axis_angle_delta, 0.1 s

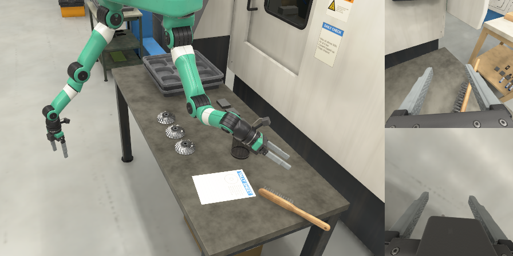R 352 -295 496, 0 0 -100, 0 -100 0, 80. L 144 789 865, -26 85 -47, 90 38 20, 64. Base. Camera 1083 992 1627, -68 -44 -58, -57 82 4

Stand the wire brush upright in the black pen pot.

right position: 0.0 0.0 0.0
left position: 3.0 -2.0 -4.2; rotation: -0.49 0.31 -0.82 15.3
base: 0.0 0.0 0.0
